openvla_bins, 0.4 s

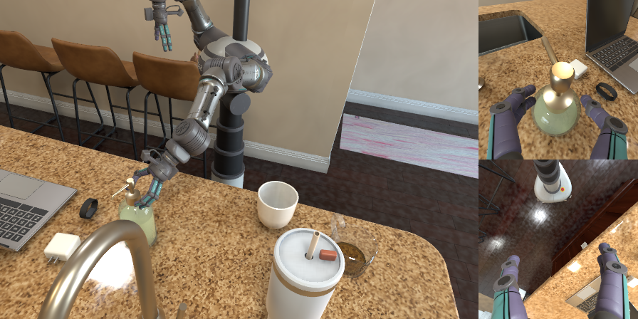R -232 -351 997, -6 78 62, 49 56 -67, 83, tips 0 -50 96, 8 49 97, -8 49 97. L -221 75 705, -69 72 -5, -59 -53 61, 49, tips 0 31 96, 8 -30 97, -8 -30 97. Camera 1568, 6 -78 -62

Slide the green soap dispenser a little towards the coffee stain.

128 128 128 128 128 128 255 128 128 128 128 128 128 128 128 128 128 128 128 128 128 128 117 128 123 128 128 132 128 128 132 128
